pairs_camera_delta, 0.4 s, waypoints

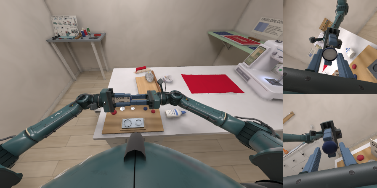R -40 28 463, -100 4 -5, -6 -42 90, 47. L -63 28 461, 100 -4 3, 2 90 44, 37. Base. Camera 557, 0 -70 -71

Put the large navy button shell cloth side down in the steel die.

R: position x=+123 y=+1 z=-8 | L: position x=-1 y=+34 z=+22 rotation rx=+3.5 ry=-15.6 rz=+21.9 grip=-4 | base forward=+0 left=+0 turn_left=+0.0
